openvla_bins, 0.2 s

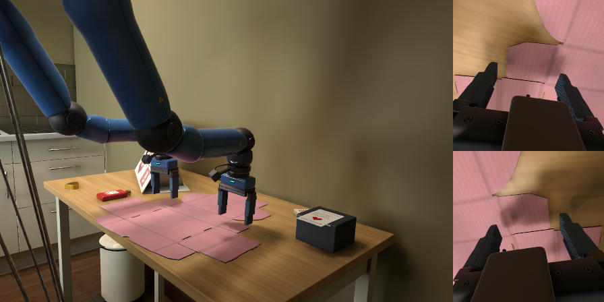R 25 189 1010, -7 98 19, 75 18 -63, 90. L -220 147 1216, 1 99 13, 76 8 -65, 90. Base. Camera 390, 3 -99 -16

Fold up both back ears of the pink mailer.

127 142 131 128 126 128 244 128 143 130 128 128 128 244 128 128 128
